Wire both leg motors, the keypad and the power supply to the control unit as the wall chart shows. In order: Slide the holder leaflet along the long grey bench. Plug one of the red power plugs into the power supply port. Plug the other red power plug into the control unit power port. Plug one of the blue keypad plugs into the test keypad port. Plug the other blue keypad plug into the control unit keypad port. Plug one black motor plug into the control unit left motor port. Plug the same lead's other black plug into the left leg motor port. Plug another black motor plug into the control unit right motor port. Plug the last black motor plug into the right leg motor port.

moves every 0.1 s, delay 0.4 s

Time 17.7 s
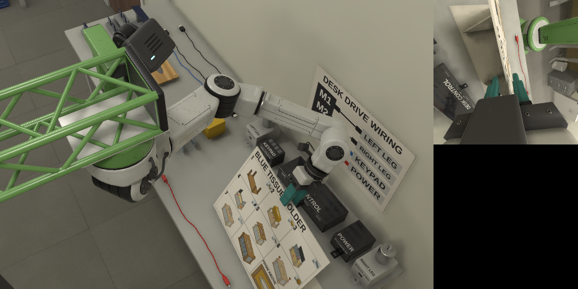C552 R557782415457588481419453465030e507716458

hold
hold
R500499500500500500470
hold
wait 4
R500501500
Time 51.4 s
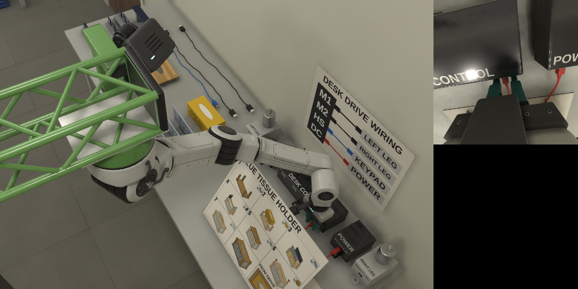C552 R586833427502600501550500413024e509744441

R471487527500513500500e469493526
R465493533500516501500e465492526
R462496537500518501500e462493524
R460497539500519501500e460494521
R460497539500518501500e460493519
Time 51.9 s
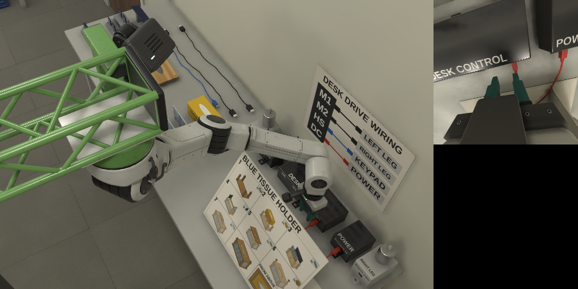C552 R575824436502600501536500407031e498741451

R461497539500518500500e461492517
R461498538500518500500e462491514
R460498538500519501500e463490512
R460498539500519501500e465490510
R461497539500518501500e465490508
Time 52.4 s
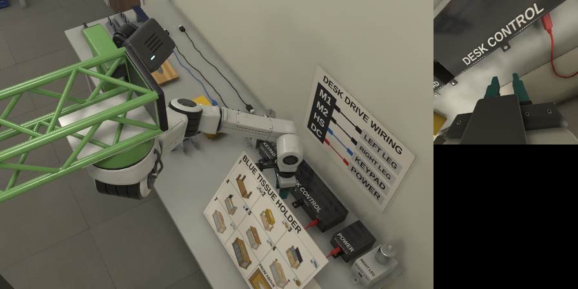C552 R555823456502600501503500400031e478738462

R461497539500518500500e467490506
R460497538500518500500e468490505
R460498539500518500500e470490504
R461498538500518501500
R466498534500517501500
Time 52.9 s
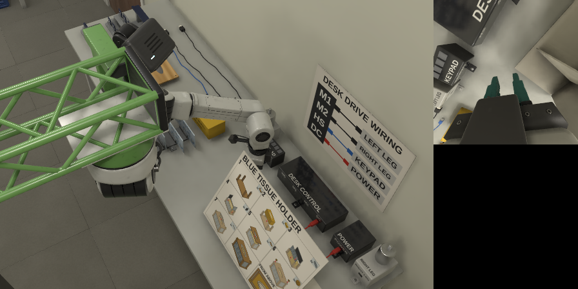C552 R536822475501600500473500404031e459733467

R471498528500514500500
R479498520500510500500
R486499513501506500500
R494499506
hold
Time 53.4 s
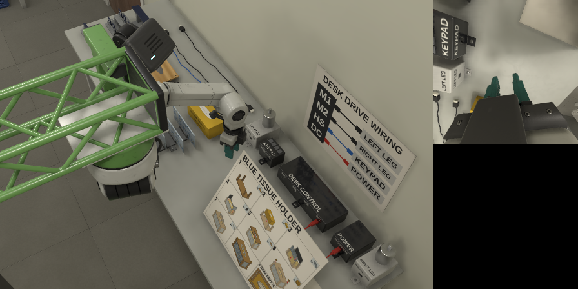C552 R517821493500600500445500417031e445729467

hold
hold
B501501500
B506505500
B512510500
B518515500
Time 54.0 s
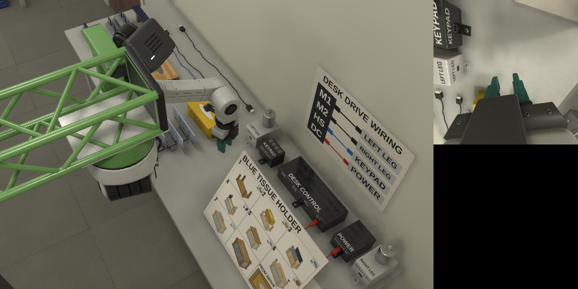C552 R513820497500600500441501420031e443728467

B524520500
B528523500
B532526500
B535529500
B537531500
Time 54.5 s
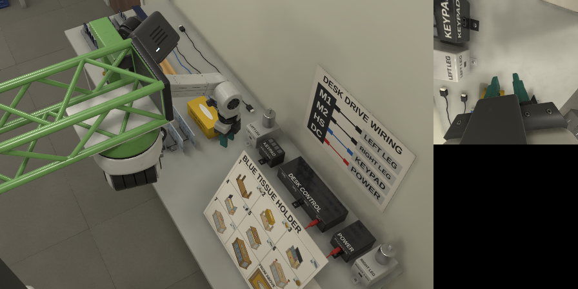C552 R517820506500600501441501420031e446728477

B538531500
B537530500
B534529500
B531526500
B528522500
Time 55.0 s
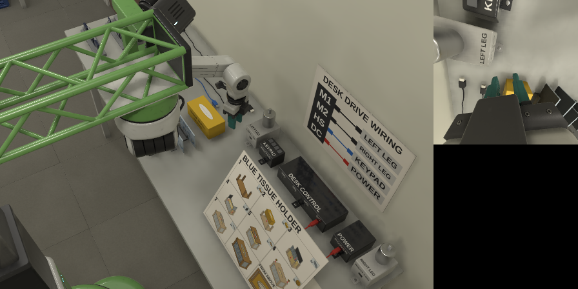C552 R525820530500600500441501420031e455728500

B523519500
B516514500
B510508500
hold
hold
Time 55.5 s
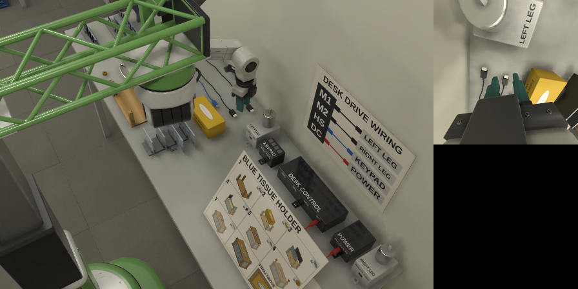C552 R533820550500600500441500420031e462728520

hold
hold
hold
hold
R495500503500502500500
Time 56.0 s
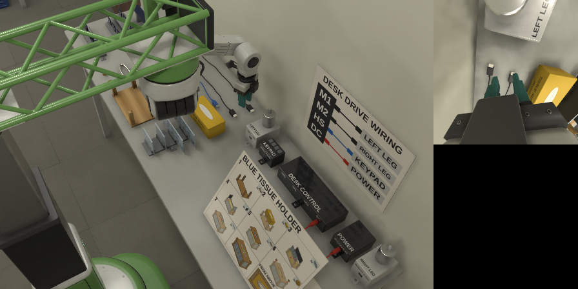C552 R534820552500600500441501420031e463728523

R489501506500504500500
R479503511500508500500
R472505515500511500500
R463506520500514500500
R458506522500516500500
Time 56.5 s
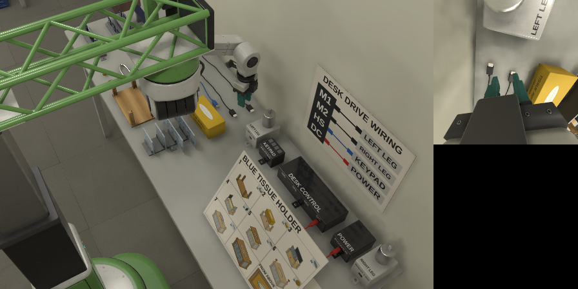C552 R531821553500600500438501421031e462728523

R460506521500515500500e481498495
R466505517500513500500
R476503512500510500500
R484502508500506500500
R492501504
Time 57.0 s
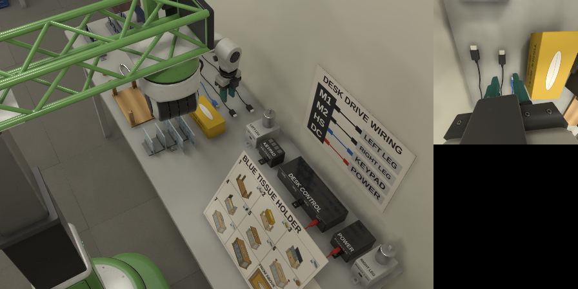C552 R513824563500600500421500439031e452728520

hold
hold
hold
R499501503500501500503
R498504507500502500500
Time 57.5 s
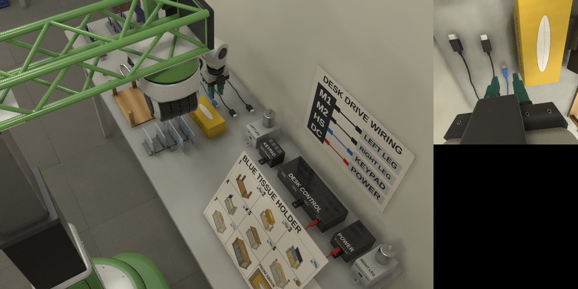C552 R505825567500600500415500447031e449729519

R497510509500503500500
R497516508
R497522506500501500500
R499525503
R500524501
R500520500
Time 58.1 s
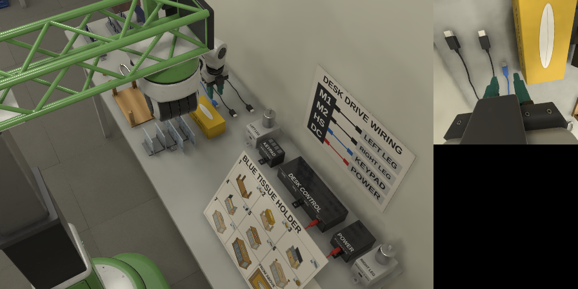C552 R504829570500600500414500450034e452731519

R499513500
R499507500
R500502500
hold
hold
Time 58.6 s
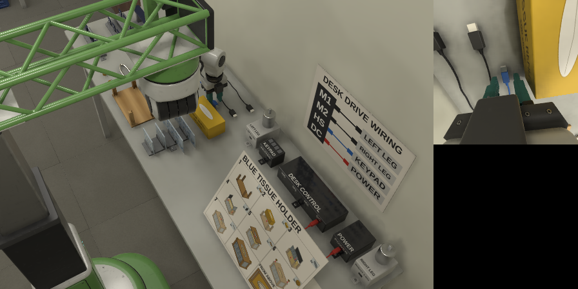C552 R504840571500600499413500450034e459738517

hold
R500500500500500500466
hold
hold
hold
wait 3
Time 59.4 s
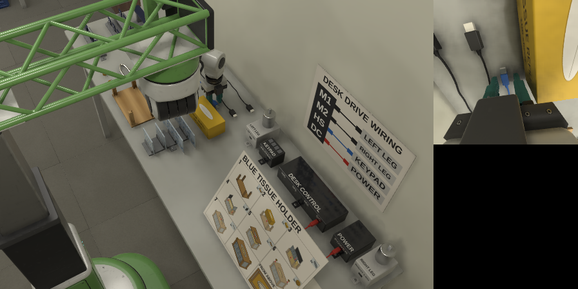C552 R504841571500600500413500450034e459739517

hold
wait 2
R500495500
R499490499e494491504
R501485495500498500500
R503481490500495500500
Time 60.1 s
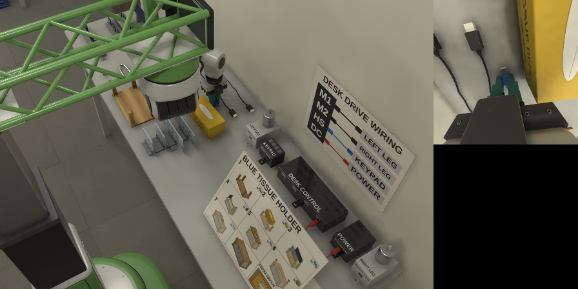C552 R504841571500600500413500450014e459739517

R508478482500491500500
R512476476500487500500
R517478471499484500500
R520480467499482500500
R522481465499481500500e495490503
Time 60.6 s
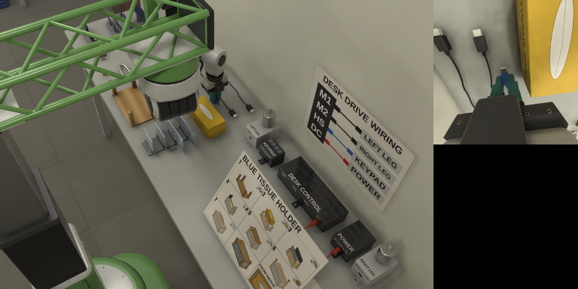C552 R506832566500600501419501442014e452733518

R521480465499480500500
R521481466499480500500
R521481466499480500500
R520484465499480500500
R517488464500480500500
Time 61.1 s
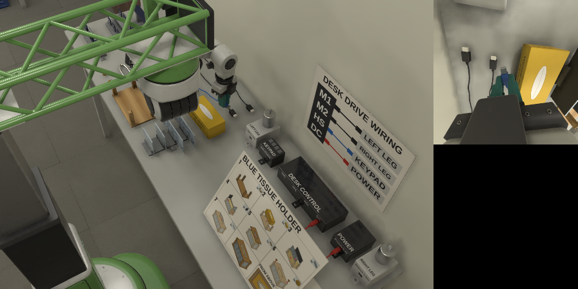C552 R515822550501600500439501420014e447728519

R512496463500480500500
R506504463500480500500
R501512462499480500500e497515491
R498517461499480500500
R498519461500480500500
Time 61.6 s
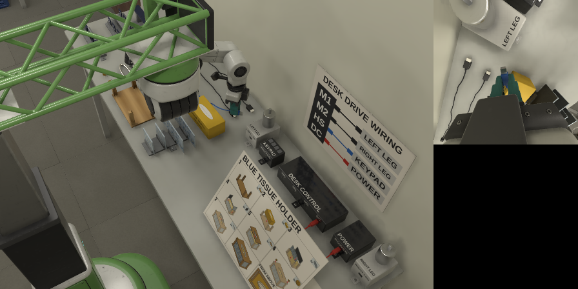C552 R525815532501600500472501404014e447729518

R500519462500481500500
R506516464500481500500
R513514466500480500500
R522511468500480500500
R528508471500481500500
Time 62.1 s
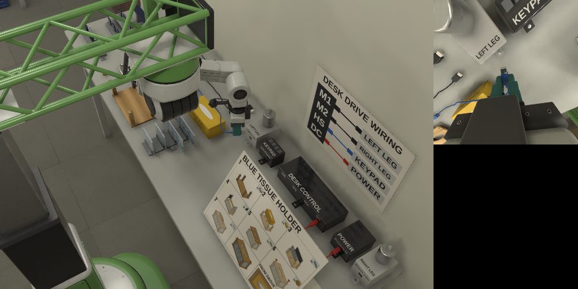C552 R525823511501600500508500400014e445740511

R529508476500484500500
R526510481500486500500
R520510489500490500500
R514510494500494500500
R508508499
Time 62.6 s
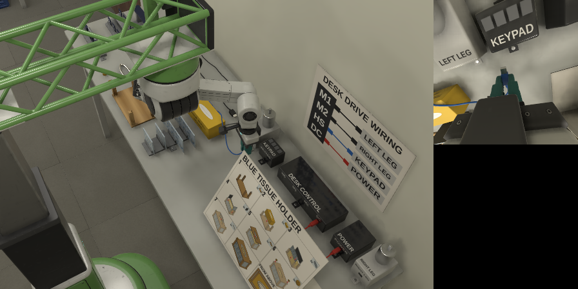C552 R536829496501600501541500409014e454754504

R504506500
hold
hold
hold
hold
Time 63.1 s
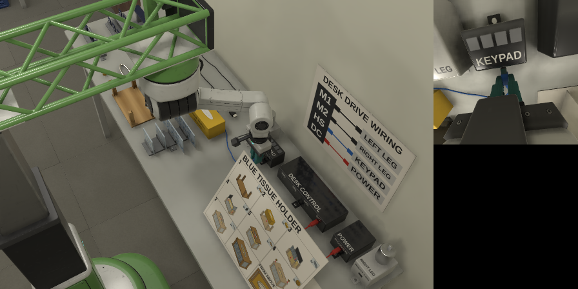C552 R543834493501600501550500413014e461759501

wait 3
R500500501
R501500502
R503499503
R504499503
R505500502
R505500502
R505500503
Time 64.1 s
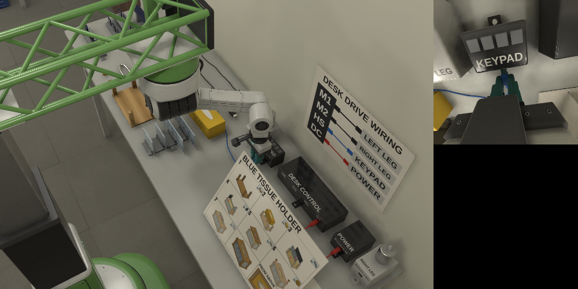C552 R543834493501600500550500413014e462759501

R505499504
R506499504
R507499504
R507499504
R507500505
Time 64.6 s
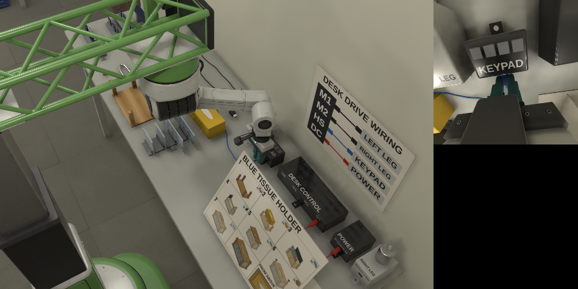C552 R545834494500600500550500413014e464759501

R507500505
R506500504
R508500505
R509500506
R500500500501500498500
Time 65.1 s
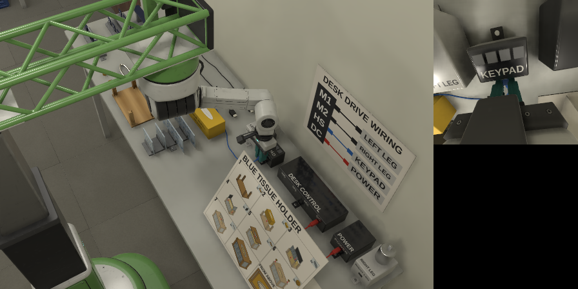C552 R547834495499600500550500413014e466759502

R500500501
hold
hold
hold
hold
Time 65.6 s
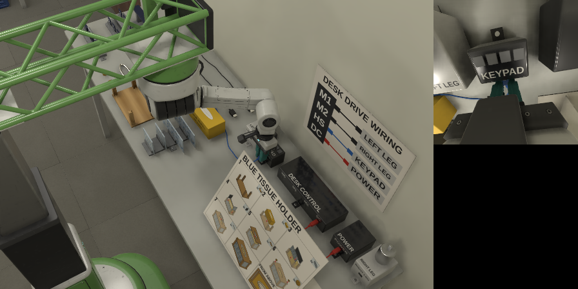C552 R547834495500600500550500413014e466759502

R500499500501499498500
R499499500
R498499500
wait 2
R500499500500500500500
hold
